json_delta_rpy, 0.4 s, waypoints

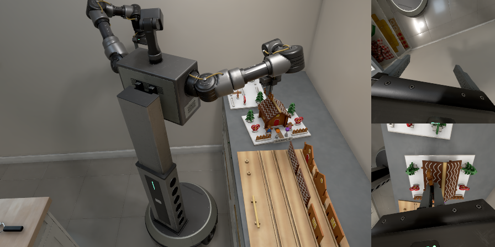R 502 -405 222, 0 -1 -100, 81 -59 1, 6. L 440 456 332, 0 0 -100, 0 100 0, 110. Base. Camera -777 -777 1189, 58 46 -67, 54 -83 -10

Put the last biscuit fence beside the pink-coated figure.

{"right": {"position": {"x": -0.8, "y": -1.0, "z": 0.9}, "rotation": {"roll": 0.0, "pitch": -0.1, "yaw": 0.0}, "grip": 0.04}, "left": {"position": {"x": 0.0, "y": -1.1, "z": 0.0}, "rotation": {"roll": 0.1, "pitch": 0.0, "yaw": 0.0}}, "base": {"forward": 0.0, "left": 0.0, "turn_left": 8.7}}
